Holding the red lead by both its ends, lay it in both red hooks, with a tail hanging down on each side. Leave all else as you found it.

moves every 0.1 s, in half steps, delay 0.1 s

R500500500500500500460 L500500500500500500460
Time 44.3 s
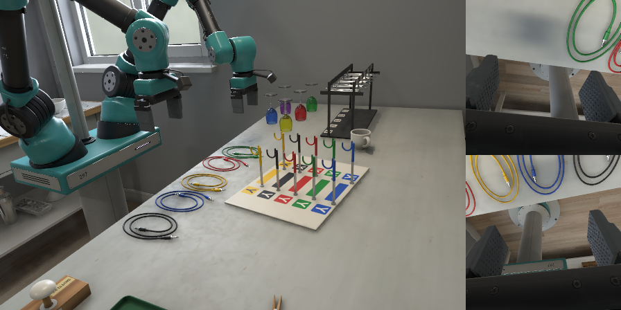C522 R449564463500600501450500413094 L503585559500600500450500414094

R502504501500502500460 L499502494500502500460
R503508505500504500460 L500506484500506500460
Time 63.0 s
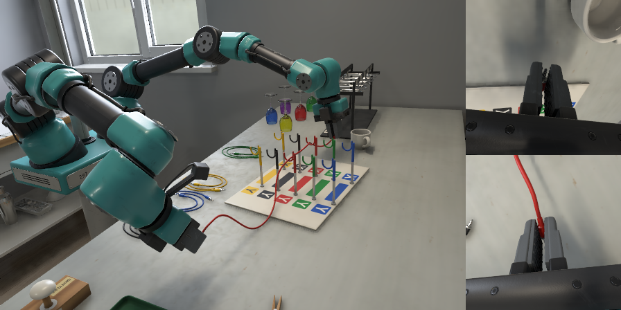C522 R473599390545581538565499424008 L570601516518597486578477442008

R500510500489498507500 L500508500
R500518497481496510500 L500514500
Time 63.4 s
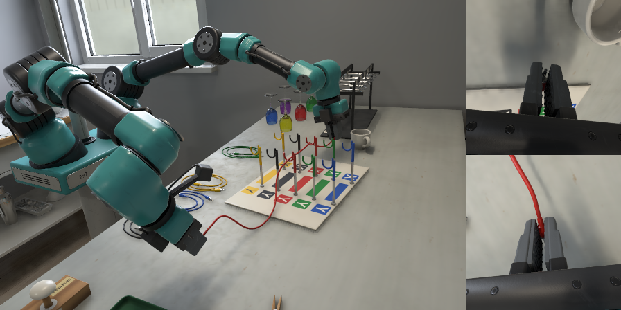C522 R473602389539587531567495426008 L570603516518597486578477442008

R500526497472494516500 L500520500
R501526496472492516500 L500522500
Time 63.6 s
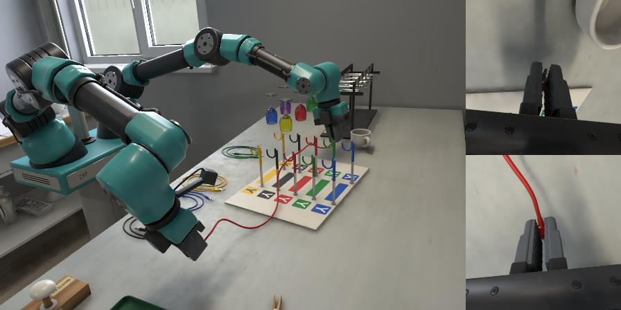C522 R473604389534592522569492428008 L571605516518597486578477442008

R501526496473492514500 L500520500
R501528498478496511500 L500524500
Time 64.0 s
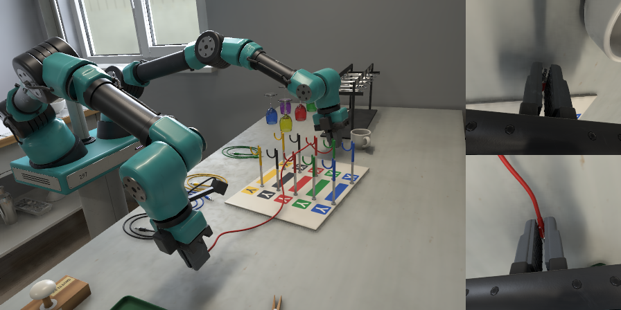C522 R473611388524597507574487434008 L571611516518597486578477442008

R500522500497498500514 L500520500500500500514
R500510500500500500500 L500510500
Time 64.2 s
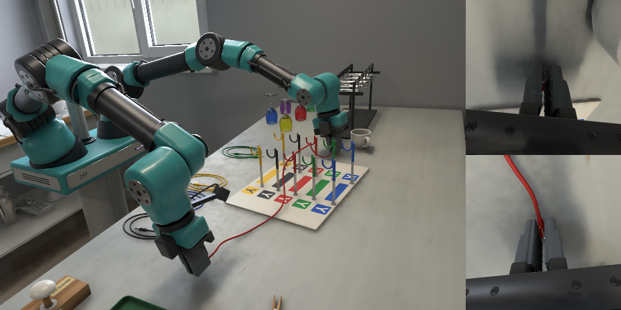C522 R472614388523597505574486435008 L570613516518597486578477442008

hold
hold
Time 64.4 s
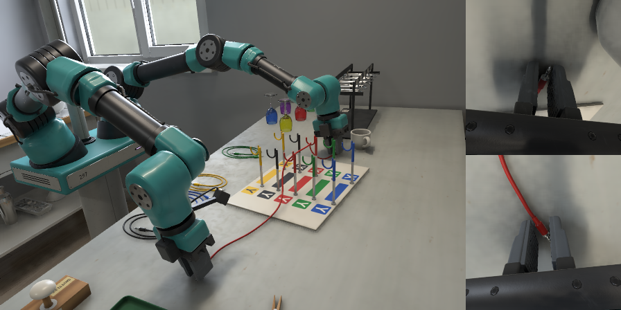C522 R472614388523597505574486435022 L570614516518597486578477442022

hold
hold
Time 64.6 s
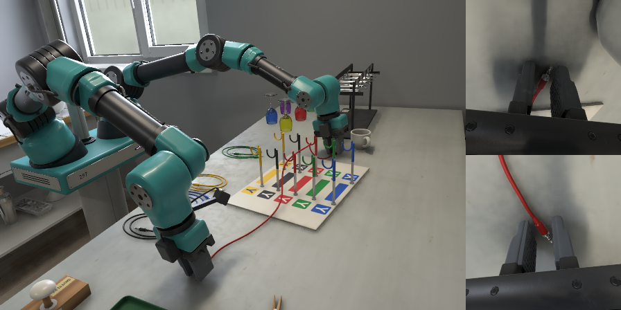C522 R473614388523597505574486434022 L570614516518597486578477442022

hold
hold
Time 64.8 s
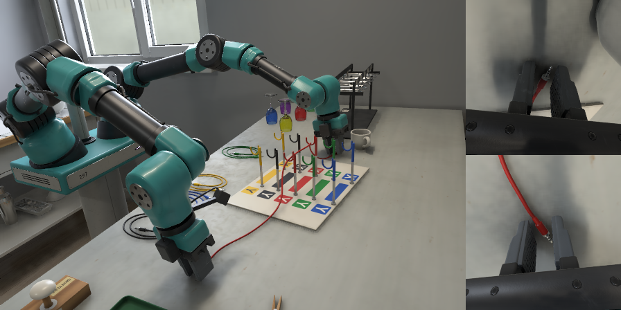C522 R473614388523597505574486434022 L570614516518597486578477442022

R500490500 L499490502
R497476500 L497476503
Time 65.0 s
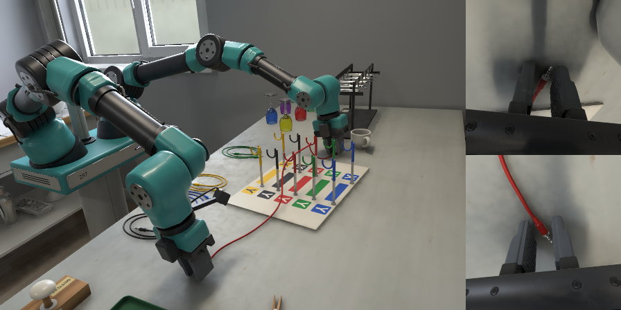C522 R472614388523597505574486434022 L570614516518597486578477442022

R493454505 L493456505
R491438511503502500540 L486442507500500500540
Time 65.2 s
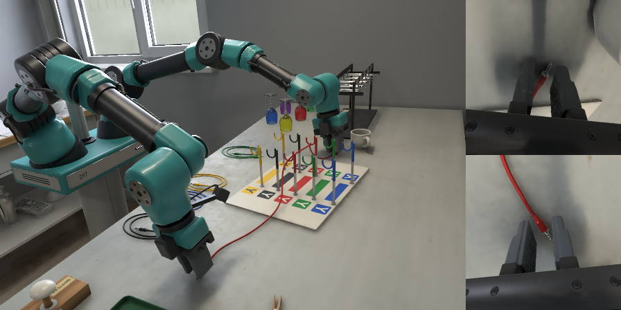C522 R472612388523597505574486434022 L570612516518597486578477442022

R491420521506504502540 L479426513500500500540
R492410529509504502540 L470418517500500500540
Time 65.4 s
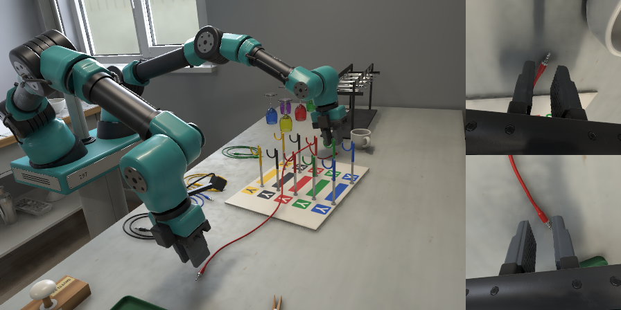C522 R471605389523597506574486434027 L569605517518597486578477442026

R490406538510506500540 L465416521500500500540
R489408545512508502540 L462418521502500501540
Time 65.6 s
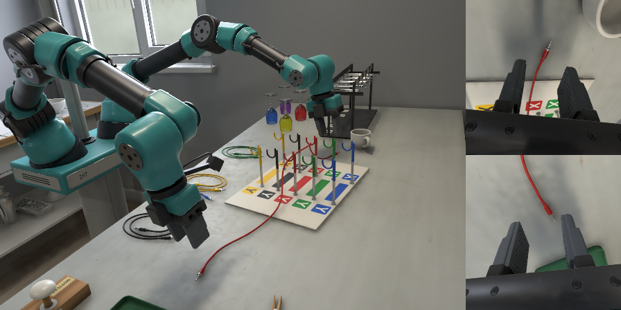C522 R470593393523597509572489432049 L565594519518597486578477442049

R489406551513508503540 L461418522502500501540
R489410548513506503500 L461422522500500500532
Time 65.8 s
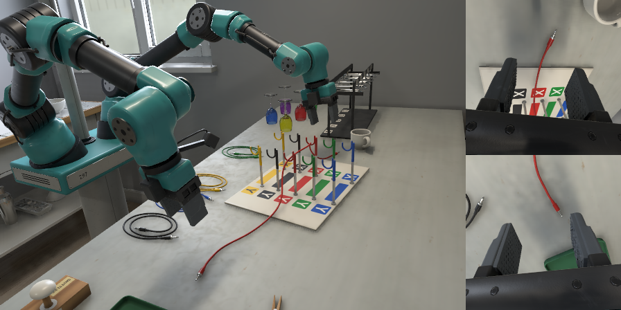C522 R469583399523597512570493429067 L561585522518597486578477442067

R491420542510506503500 L465430521
R493434533509506502500 L470444517
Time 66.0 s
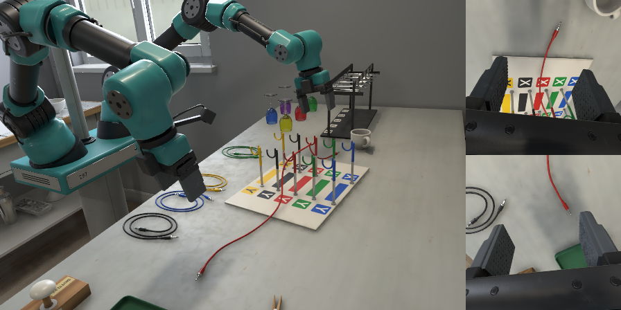C522 R468575403522596515569496428081 L557579524519597486578477442080

R495456525 L478462511
R496470517504502501500 L486474507
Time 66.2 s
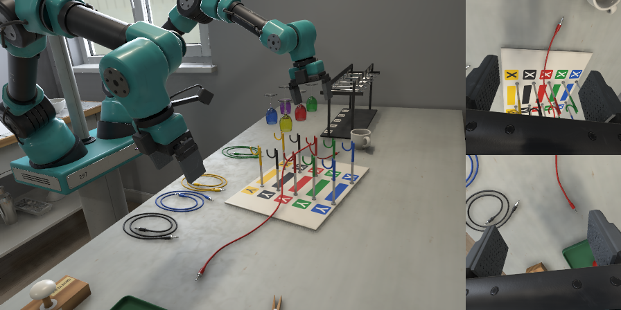C522 R467567407522596518567499426094 L553572526519597486578477442094

L495488503
hold
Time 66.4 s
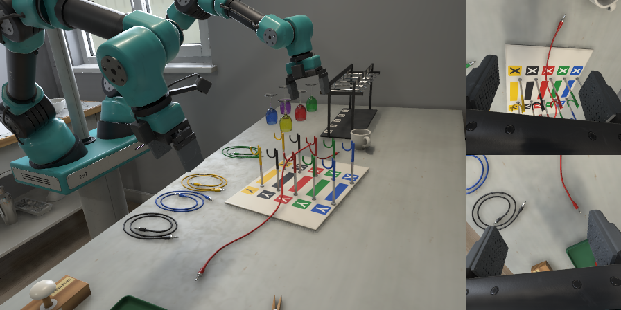C522 R467564409522596519566500425094 L552569527518597486578477442094

R500500500
hold
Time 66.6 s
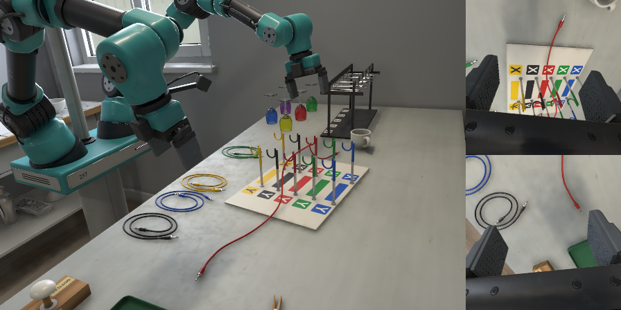C522 R467564409521596519566500425094 L552569527518597486578477442094

R500500500
hold
